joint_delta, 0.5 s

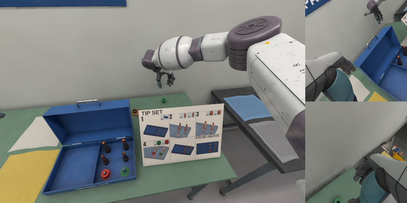R joints 123 22 -121 71 -106 88 -59, 893 -228 173, -1 -5 -100, 32 -95 4, 51, tips 22 22 153, 30 93 154, 6 94 154. L joints 79 110 -52 125 107 -52 -10, 487 496 357, 1 1 -100, -90 44 -1, 119, tips 22 14 152, 30 -130 154, 6 -130 154. Torso joints 481. Base. Head -10 42. Camera 198 -15 651, 73 -13 -67, -17 -98 0

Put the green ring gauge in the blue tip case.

R455489491478476468522499t500500500i500500500m500500500 L500500499500501500499500
